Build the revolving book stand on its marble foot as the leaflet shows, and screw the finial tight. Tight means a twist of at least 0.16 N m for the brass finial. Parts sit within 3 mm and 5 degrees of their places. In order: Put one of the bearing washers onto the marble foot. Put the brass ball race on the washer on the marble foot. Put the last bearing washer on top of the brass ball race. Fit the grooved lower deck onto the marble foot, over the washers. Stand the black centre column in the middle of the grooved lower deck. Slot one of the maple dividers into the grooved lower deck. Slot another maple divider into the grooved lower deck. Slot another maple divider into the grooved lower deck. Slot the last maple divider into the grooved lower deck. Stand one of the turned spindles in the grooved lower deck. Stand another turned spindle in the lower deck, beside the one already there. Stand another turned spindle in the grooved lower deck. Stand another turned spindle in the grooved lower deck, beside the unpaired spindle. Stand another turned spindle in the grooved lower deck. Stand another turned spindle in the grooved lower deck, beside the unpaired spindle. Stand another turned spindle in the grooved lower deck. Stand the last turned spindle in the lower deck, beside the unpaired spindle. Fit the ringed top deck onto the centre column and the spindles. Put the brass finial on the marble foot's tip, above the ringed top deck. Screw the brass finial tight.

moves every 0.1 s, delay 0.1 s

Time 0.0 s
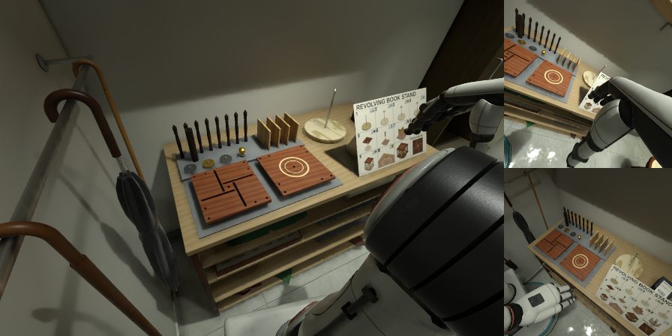C543 R611577352500600500480500598137t521485675i530648677m506649678r482650673l460647646e537534268

hold
R499499500i499500500m500497500
Ri497500500m500473498r500485502l500497502
Ri494500500m501438479r501441491l502469509
Ri493500499m502425446r502417458l509424494
Rm503448440r503433425l510416454
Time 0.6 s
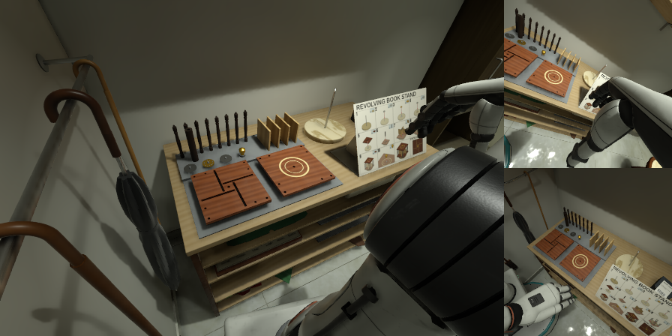C543 R611576352500600500480500598126t521485675i526648677m506614673r482623674l461636651e537534268

Rm502479460r502471437l506449436
Rm501496485l501488453
Rm500499491r501500493l500501482
Ri500501500r500501497l501501493
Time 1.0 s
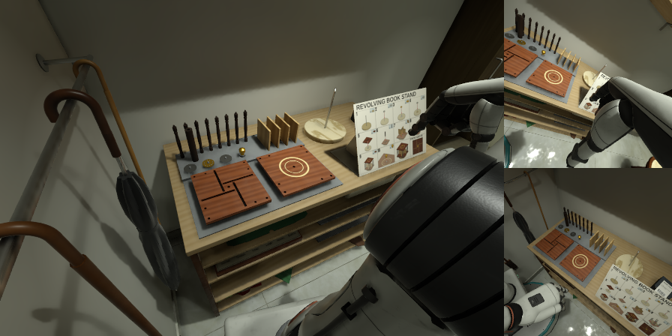C543 R611576352500600500480500598097t521484675i522643678m509562612r485557597l469554593e537534268

R493504504500501500500t500506501i500496500l501501495
R482509510500502500500t500511501i500490500
R470513517500504500500t500514501i500488500
R461517522500505501500t500513500i500489500
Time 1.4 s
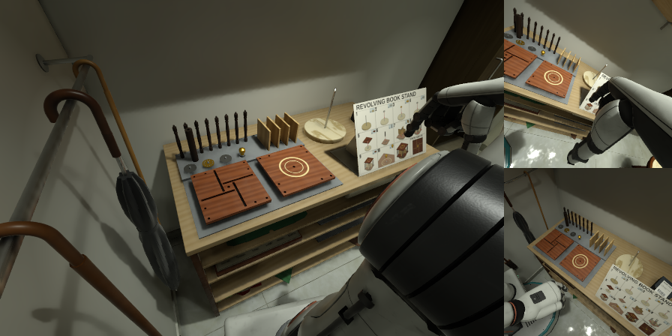C542 R607579354499600500481500598087t522491676i522637678m509562606r486557594l470555585e534534266

R456519525500506501500t500512500i500488500
R455520526501506501500t500512500i500489500
R455520525501506501500t500513500i500489500
R456521525501506501500t500511500i500488494
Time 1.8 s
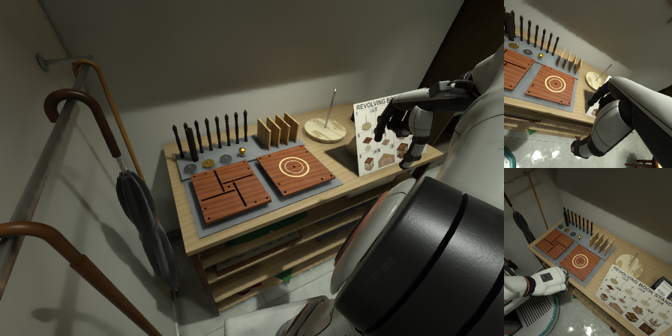C543 R589587364498600499490501599063t522508677i522621678m509562606r486557594l470556584e528534260

R456521525502506501500t500509498i500488488
R456520525502506501500t500509493i499495493
R456520525502506501500t501506493i499500500m500500499
R456520525502506502500t500508502i501492499m500500497r500500498l501500498
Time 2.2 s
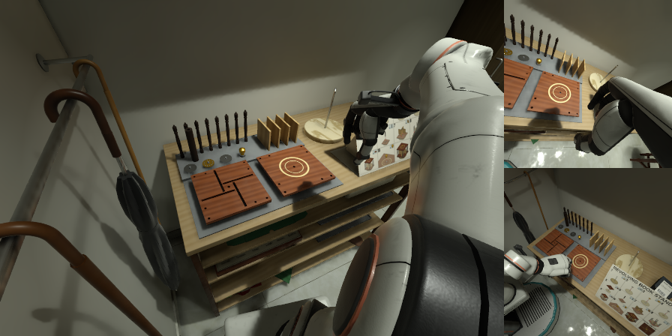C543 R570596375496600499499501600041t522522674i522607668m509562606r486557594l470556584e527535254

R455521526502506502500t499494506i500499496m500500499r500499500l501500500
R456520525502506501500t500496502i500501496m500500501r500500501l500500501
R455521525502505501500t500500492r500500501
R456520525502505502500t500504490
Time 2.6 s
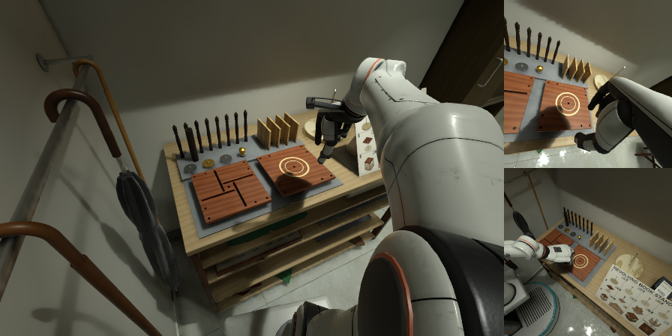C543 R551605386495600499509501600041t522521676i521605666m509562605r486557594l470555584e530535254

R456522526502506502500t500511496i501492498m500500498r500500498l501500499
R456521525502506502500t499501497i500501500m501500500r501500500l501500500
R455521525501506502500i500502501m500500501r500500501
R456521525501506502500m500500501r500500501
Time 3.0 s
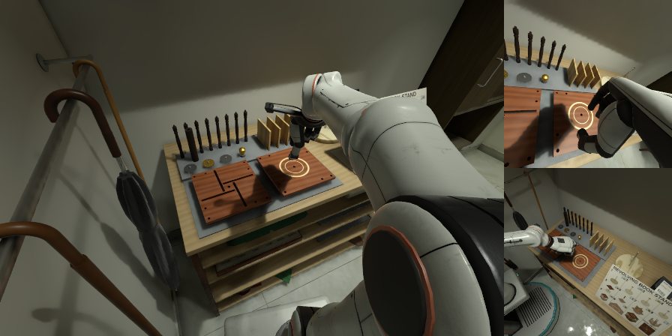C543 R532615397493600501517501598031t522530667i522602665m509562604r486557593l470556584e533534262

R456521525502506502500i500501500
R456521525502506502500
R456521525502505502500
R457521525502505502500
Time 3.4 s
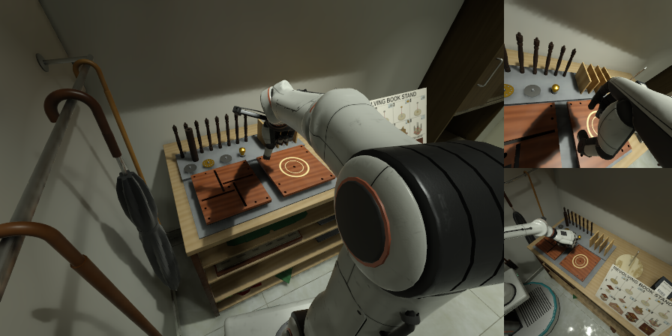C543 R513624408491600502527501596037t521526665i522606666m509562606r486557594l470555585e532534275

R457521525501506502500
R456521525501506501500
R457520524502506501500
R457520524502506502500
